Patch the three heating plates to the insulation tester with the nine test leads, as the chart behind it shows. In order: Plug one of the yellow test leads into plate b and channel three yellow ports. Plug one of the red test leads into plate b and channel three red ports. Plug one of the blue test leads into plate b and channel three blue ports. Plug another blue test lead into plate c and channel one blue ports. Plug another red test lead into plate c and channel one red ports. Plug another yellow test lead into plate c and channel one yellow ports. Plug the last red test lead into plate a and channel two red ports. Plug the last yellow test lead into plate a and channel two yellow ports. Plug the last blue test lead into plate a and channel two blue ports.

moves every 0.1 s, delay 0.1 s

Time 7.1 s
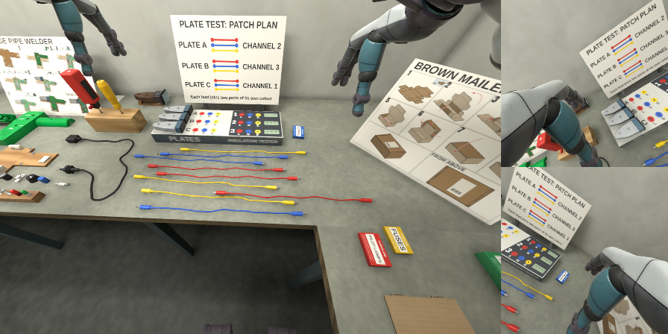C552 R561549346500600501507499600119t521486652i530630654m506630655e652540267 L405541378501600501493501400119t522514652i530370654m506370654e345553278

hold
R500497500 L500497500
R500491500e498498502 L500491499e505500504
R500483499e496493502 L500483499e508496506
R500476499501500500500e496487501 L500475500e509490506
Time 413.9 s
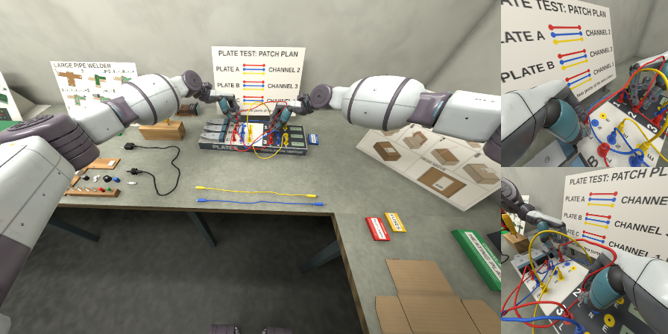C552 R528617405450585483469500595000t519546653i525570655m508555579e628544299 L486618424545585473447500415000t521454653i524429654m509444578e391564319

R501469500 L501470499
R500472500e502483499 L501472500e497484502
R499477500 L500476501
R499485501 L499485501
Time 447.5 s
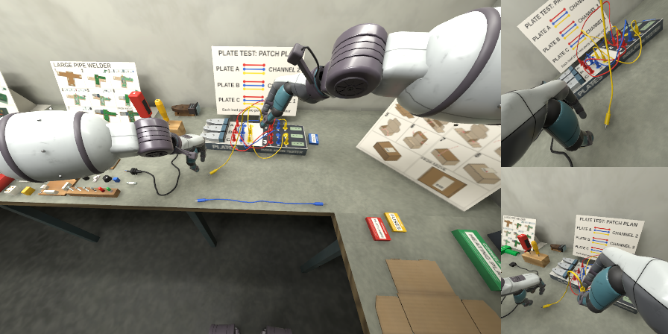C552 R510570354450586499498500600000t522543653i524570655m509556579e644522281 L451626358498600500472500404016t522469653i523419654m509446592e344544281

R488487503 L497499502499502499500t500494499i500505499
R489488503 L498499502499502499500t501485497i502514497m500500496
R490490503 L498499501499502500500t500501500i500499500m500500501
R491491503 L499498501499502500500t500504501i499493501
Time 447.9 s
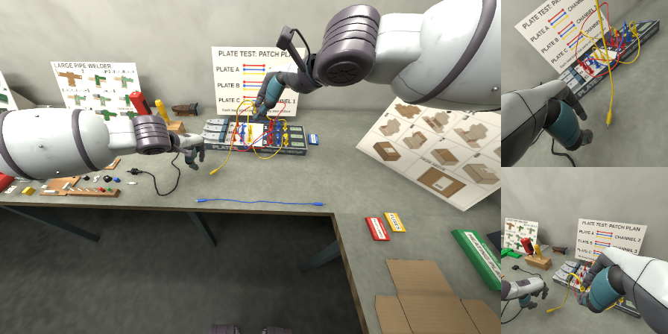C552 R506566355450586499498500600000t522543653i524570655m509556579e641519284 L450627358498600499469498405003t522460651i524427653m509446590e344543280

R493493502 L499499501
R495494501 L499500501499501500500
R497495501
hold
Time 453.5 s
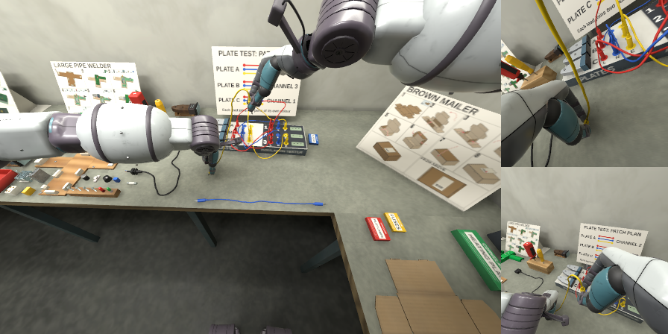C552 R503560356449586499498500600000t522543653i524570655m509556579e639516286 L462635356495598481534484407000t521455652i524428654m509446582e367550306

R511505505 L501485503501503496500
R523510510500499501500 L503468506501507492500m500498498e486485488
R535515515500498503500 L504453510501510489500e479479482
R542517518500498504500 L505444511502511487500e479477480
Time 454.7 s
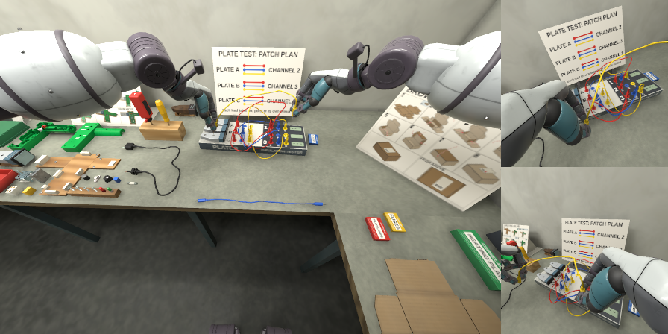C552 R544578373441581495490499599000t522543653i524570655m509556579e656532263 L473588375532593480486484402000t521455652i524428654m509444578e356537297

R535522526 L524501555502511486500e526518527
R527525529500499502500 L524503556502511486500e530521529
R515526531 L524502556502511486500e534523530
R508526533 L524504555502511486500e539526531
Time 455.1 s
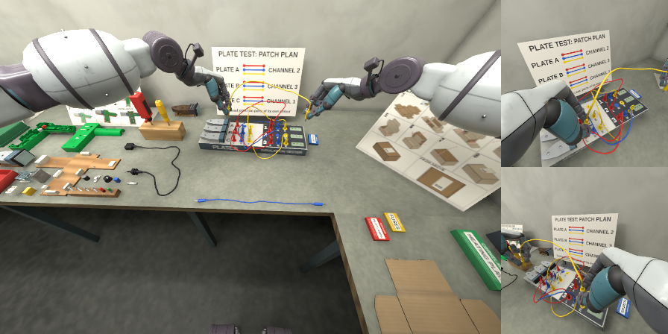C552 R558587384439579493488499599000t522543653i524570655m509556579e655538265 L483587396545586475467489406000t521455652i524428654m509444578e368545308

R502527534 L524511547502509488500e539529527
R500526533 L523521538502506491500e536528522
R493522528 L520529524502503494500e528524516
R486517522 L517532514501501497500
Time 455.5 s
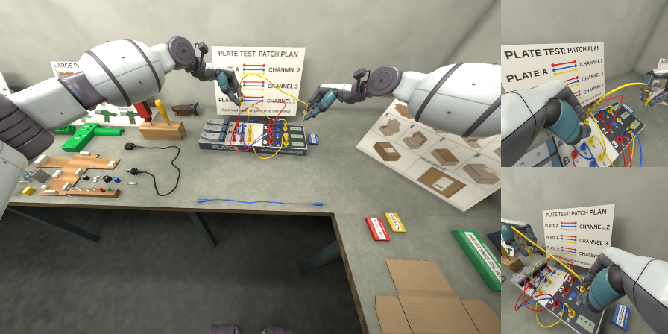C552 R559598398439579493488499599000t522543653i524570655m509556579e649543275 L494593414553579470455497411000t521455652i524428654m509444578e383555316

R479511514 L515527510
R476506508 L515518513
R476503504 L516510516
R478503504501500500500e491496511 L516505517
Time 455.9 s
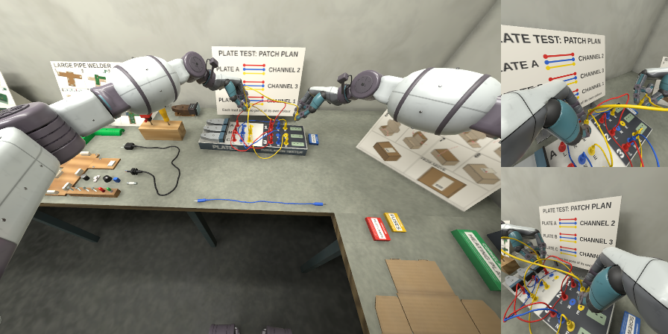C552 R551602402439579493488499599000t522543653i524570655m509556579e644545282 L500601418554578470454497411000t521455652i524428654m509444578e391560320

R486502503 L511503512
R494501501
hold
hold
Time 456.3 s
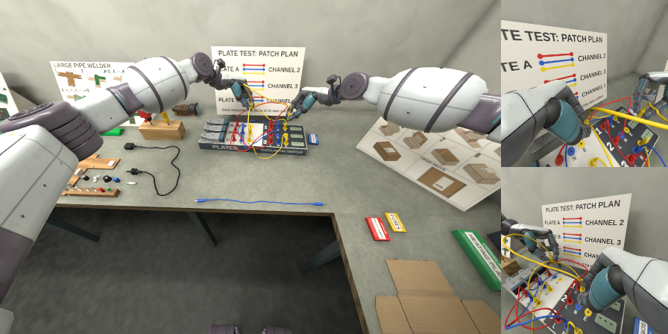C552 R546602403439579494488498599000t522543653i524570655m509556579e642544284 L504603422554578470455497411000t521455652i524428654m509444578e395560322

L500499500
hold
hold
hold
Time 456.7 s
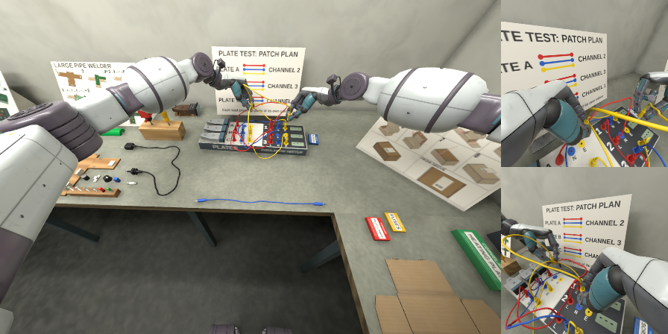C552 R546602403439579494488498599000t522543653i524570655m509556579e643544284 L503602422554579470455497411000t521455652i524428654m509444578e395560322

hold
R501511501 L500511500
R501522501 L501523499
R501532502 L501533499e503514498
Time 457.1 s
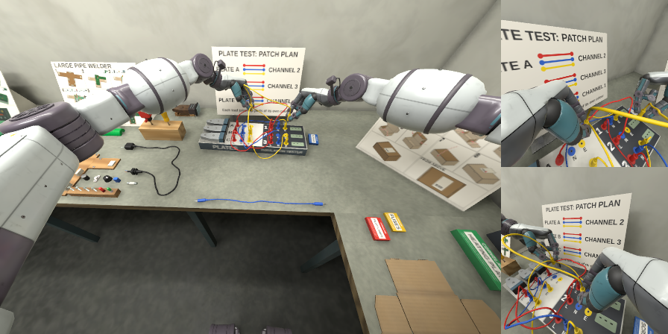C552 R547606404439579494488498599000t522543653i524570655m509556579e642546285 L504606422554579470455497411000t521455652i524428654m509444578e396562322

R500531502 L501533499e503513498
R500528501 L500528500
R500521500 L499523499
R500511500 L500512499
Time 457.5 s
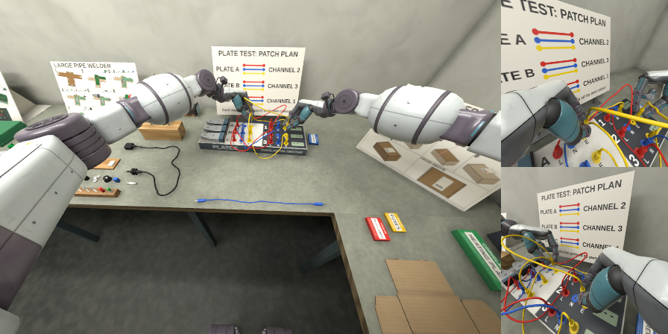C552 R547617404439579494488498599000t522543653i524570655m509556579e641552285 L504618422554578470455497411000t521455652i524428654m509444578e397568321

R500505499
hold
L500500500
hold
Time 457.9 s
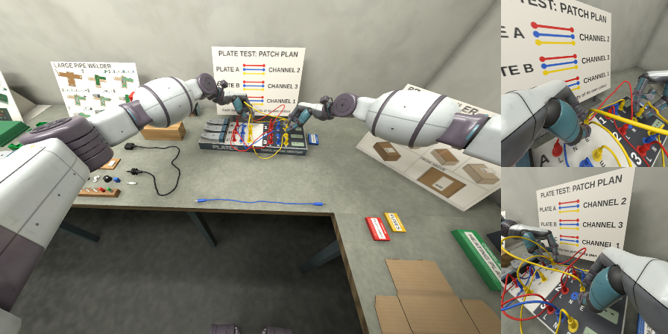C552 R547619404439579494488498599000t522543653i524570655m509556579e641552285 L504619422554579470455497411000t521455652i524428654m509444578e397568321

hold
hold
L500500499
hold
hold
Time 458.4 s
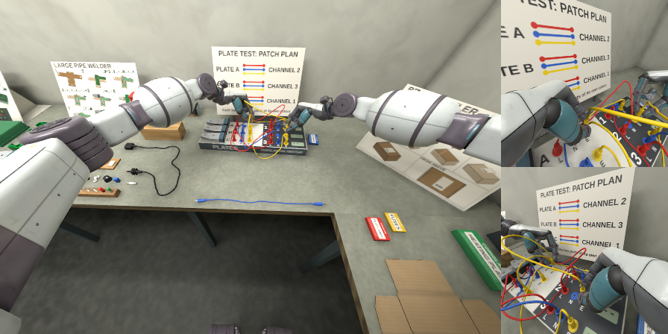C552 R547619404439579494488498599000t522543653i524570655m509556579e641552285 L504619421554579470455497411000t521455652i524428654m509444578e397568321

hold
R501504501 L499504500
R501508501 L499509501
R500511500 L499511501
R500509500 L500509501
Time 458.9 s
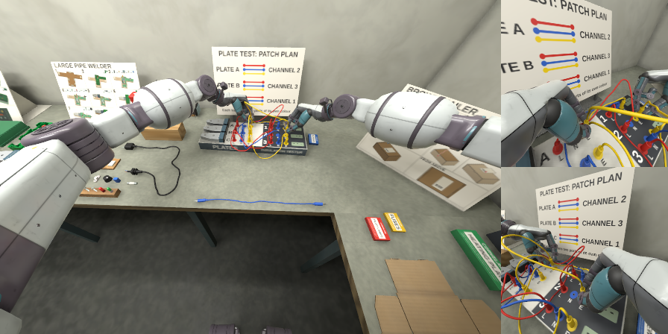C552 R547622404439579494488498599000t522543653i524570655m509556579e640554285 L503622422554578470455497411000t521455652i524428654m509444578e398570321

R500506500 L500504500
hold
hold
hold
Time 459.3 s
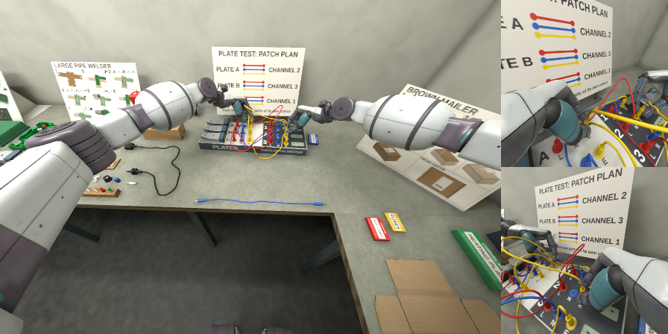C552 R547622404439579494488498599000t522543653i524570655m509556579e640555285 L504623422554579470455497411000t521455652i524428654m509444578e398571321

hold
hold
hold
R500504500e499497502 L500504500
R500506500e498499503 L500507500
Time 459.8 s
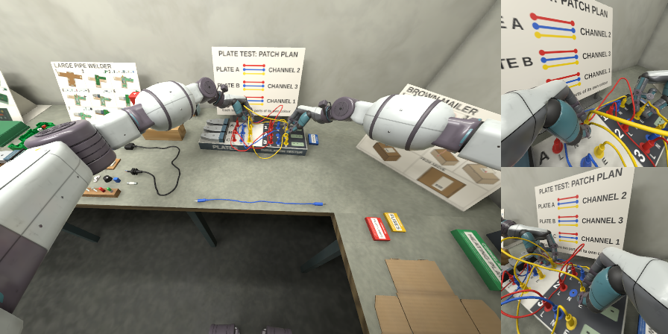C552 R547623404439579494488498599000t522543653i524570655m509556579e640554286 L503623422554579470455498411000t521455652i524428654m509444578e398571321

R500506500
hold
hold
hold
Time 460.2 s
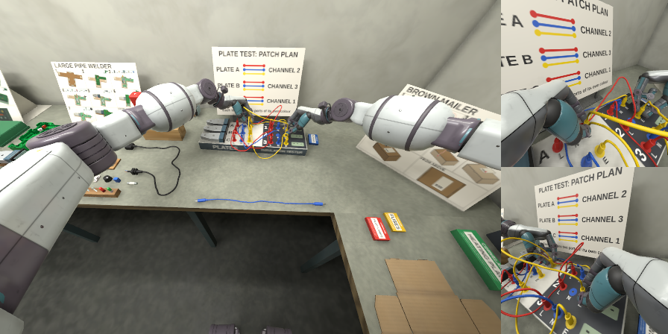C552 R547624404439579494488498599000t522543653i524570655m509556579e640554286 L503624422554578470455498411000t521455652i524428654m509444578e398571321

hold
hold
hold
Rt503519494i503482493 Lt502483494i503516494
Rt504523492i504478491 Lt503479492i504520492
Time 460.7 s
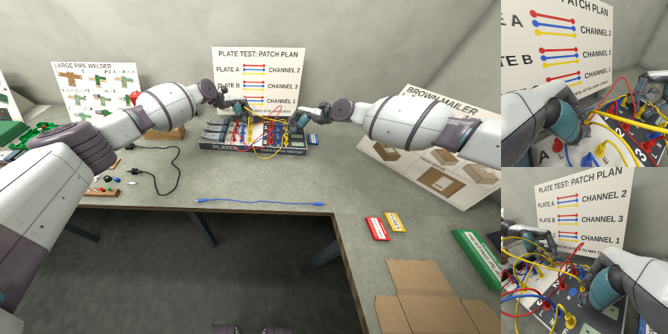C552 R547624404439579494488498599000t522544653i524570655m509556579e640554286 L503624422554578470455498411000t521455652i524428654m509444578e398571321

Rt504524492i504477491
Lt503479492i503521492
hold
hold
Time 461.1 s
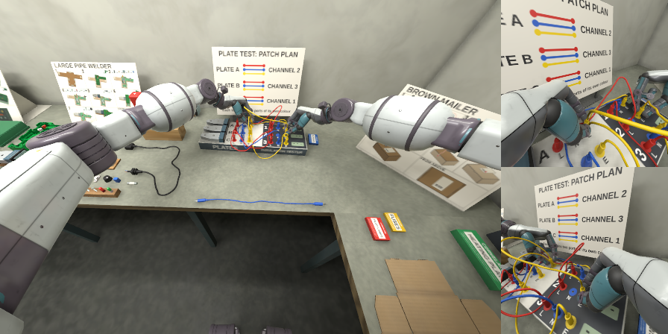C552 R547624404439579494488498599000t522544653i524570655m509556579e640554286 L503624422554579470455497411000t521454652i525429654m509444578e398571321

hold
hold
R500506501 L500506500
R500510501 L500510500
R500514500 L500513500
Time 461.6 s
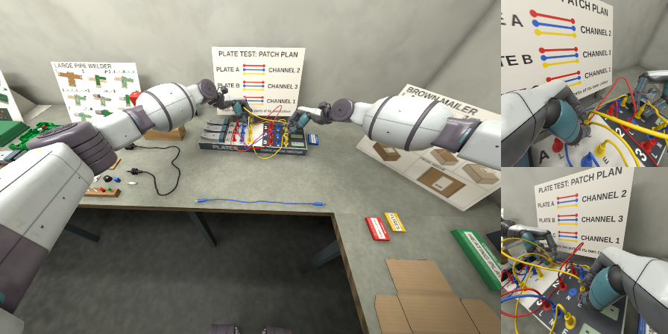C552 R547624405438579494488498599000t523544653i524570655m509556579e640555286 L503625422555578471455498411000t521454652i525429654m509444578e399572321

R500516500 L500515501
L500515501
R500512501
hold
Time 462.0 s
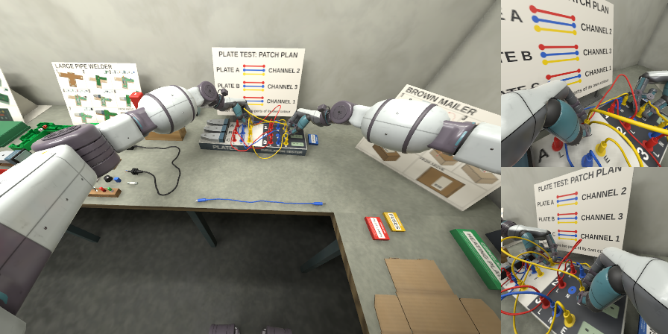C552 R547626405438578494488498599000t524544653i525570655m509556579e639557286 L503626423555578471455498411000t522454652i525429654m509444578e399573321

hold
R499504501t501523491i504476490 L500503500
R499498501 L501497500e496493500
R499497501 L501497500
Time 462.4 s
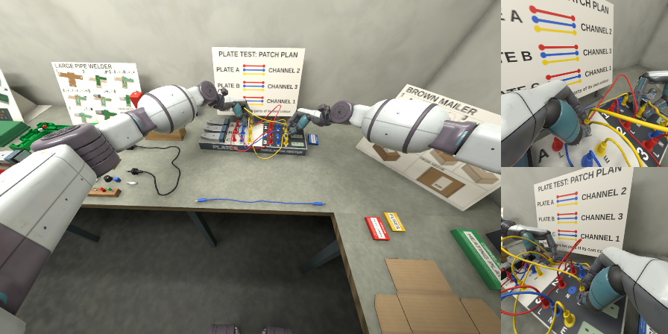C552 R547625404439579494488498599000t523544653i526569655m509556579e639556285 L503625422554579470455497411000t521454652i525428654m509444578e399572320

hold
hold
L500498500t503481493i503519492
L500498500t504479492i503522491
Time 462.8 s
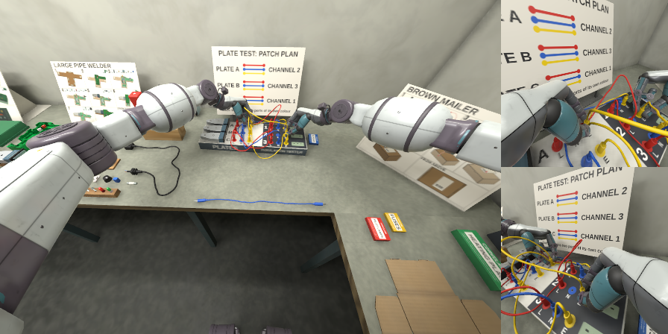C552 R547625404439579494488499599000t522544653i526569655m509556579e640555285 L504625422554579470455497411000t520454652i525428654m509444578e398571320

hold
hold
Rt503519493i502481492
Rt501507498i501493498 Lt504485495i503516494m500500502
Rt500499500i501500500 Lt503497499i501504498m500500505
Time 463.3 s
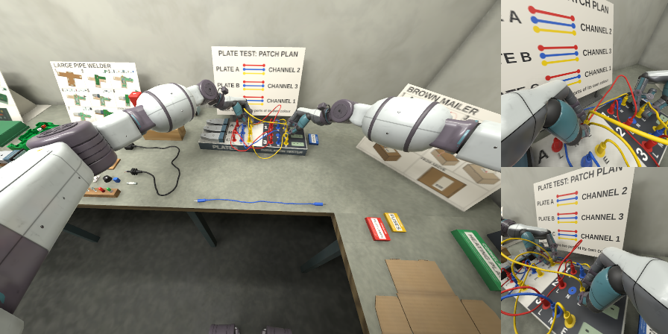C552 R547625404439579494488499599000t522543653i525569655m509556579e640555285 L504625421554579470455497411000t519454652i524428654m509444579e398571320

Ri501501500 Lt502506501i499495500m500501512
Ri500501500 Lt502508501i499494501m500501507
Rt501500500i500501500 Lt502508501i499494501
Rt501498500i500502500 Lt501504501i500497501m499500503
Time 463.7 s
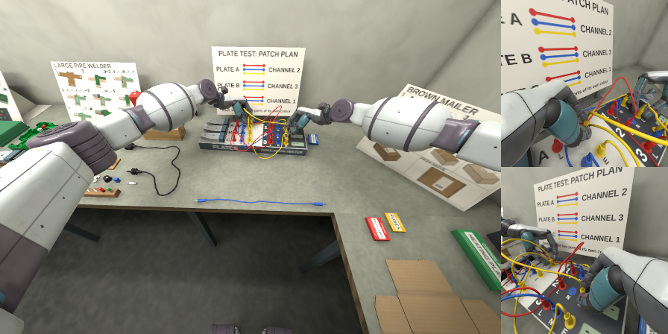C552 R547625404439579494488498599002t522541653i526571655m509556579e640555286 L504624422554579470455497411007t522461653i523422655m509445588e398571321

Rt501495499i499507499m500499503 Lt500501500i500499500
Rt500496500m500499507 Li500501500
Rt499498500i498504500m500500507 Lt500499500m500500502
Rt499501500m500500508 Lm500500502
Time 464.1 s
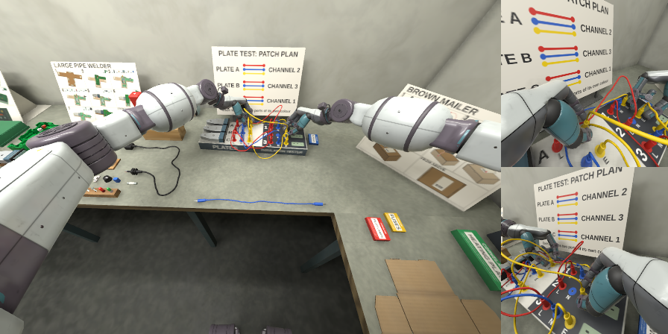C552 R547625404439579494488498599009t522537653i524578655m509555585e640555286 L504625422554579470455497411008t522462653i524422655m508446591e398571321

Rm500501504
R501500500t500501500m500500503 L500499500
R506496499m500500502 L500492500
R514492499m500500502 L500482500
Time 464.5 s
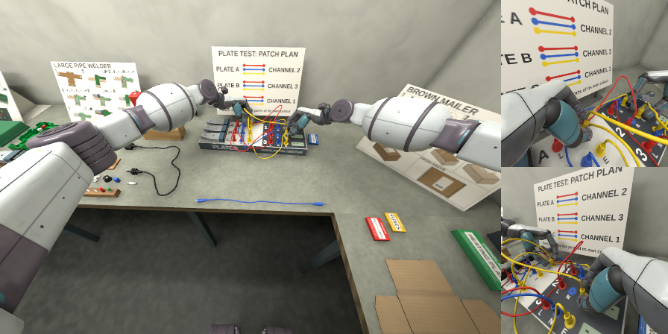C552 R548624404439579494488498599008t521538653i523578655m509555590e640555285 L504624422554578470455497411007t522462653i523422655m508446593e398571321

R522489499m500500502 L500472500
R526490498 L500467500
R528490498m500499501e511497488 L500463500e494479503
R530490498m500499501e511496488 L500461500e494477503
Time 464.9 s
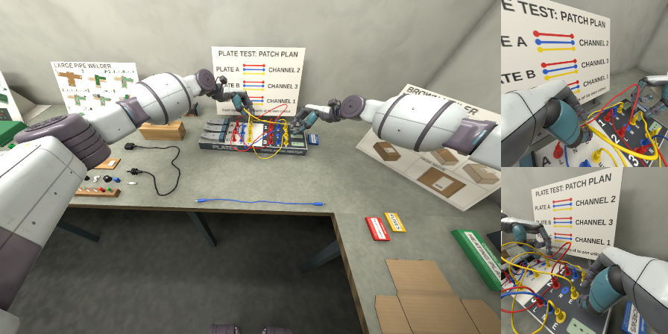C552 R557620403439579494488498599008t521538653i523578655m509555592e644555280 L504612422554579470455497411007t522462653i524422655m508446593e396565321

R531486499m500499501e511496487 L496459498501499501500e490475502
R532483497e511496487 L493461495501499503500
R532478496e512493485 L486468491502497506500
R531473496e512491485 L482477488503496508500
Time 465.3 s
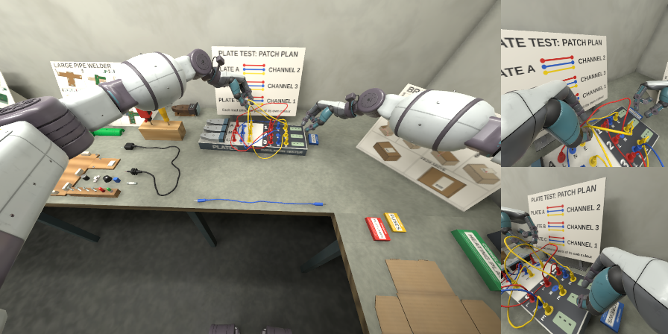C552 R570614402439579494488498599007t521538653i523578655m509554593e648553274 L501597420552581473457497410007t522462653i524422655m508446593e390554321

R527474496e510491488 L482486488503496508500
R522479497 L485490491502497506500
R513488499 L491494495501498504500
hold
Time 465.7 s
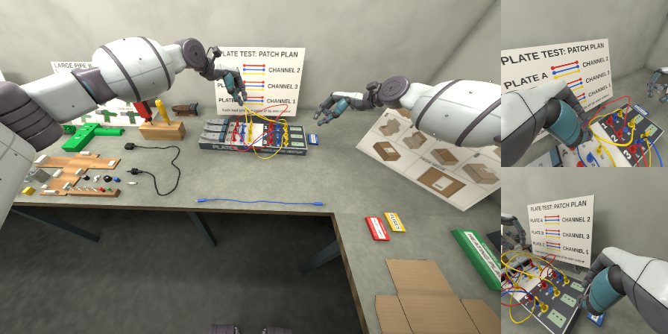C552 R579605400439579494488498599007t521538653i523578655m509554593e652550270 L494592416545587479462497408007t522462653i524422655m508446593e383548318

hold
hold
hold
hold
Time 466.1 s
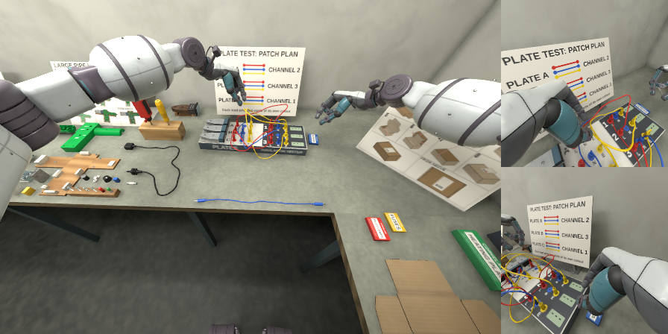C552 R579605400439579494488498599007t521538653i523578655m509554593e652550270 L494592416545587479462497408007t522462653i524422655m508446593e383547318

hold
hold
Rt500496501i499507501
Rt499481503i498523503
Rt500465502i498535501
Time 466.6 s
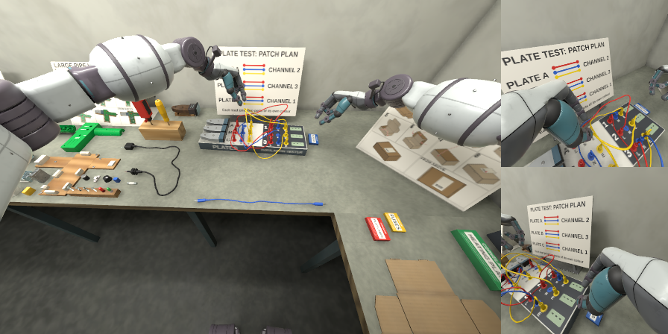C552 R579605400439579494488498599019t521532654i522587657m509554593e652550270 L494592416545587479462497408007t522462653i524422655m508446593e383547318

Rt500460499i499541496
Rt501470497i500529495
Rt500481496
hold
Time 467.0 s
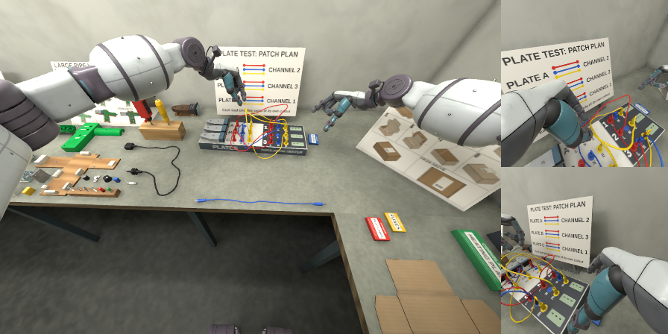C552 R579605400439579494488498599081t521490653i521629653m509554593e652550270 L494592416545587479462497408007t522462653i524422655m508446593e383547318

Rt500496499
R500500499t500505501i500499500 L498500500t500501500i500499500
R499503490500501498500t500509501i500495501 L486497498t499505500i499495500
R498506480501501495500t500512501i500493502 L472493496
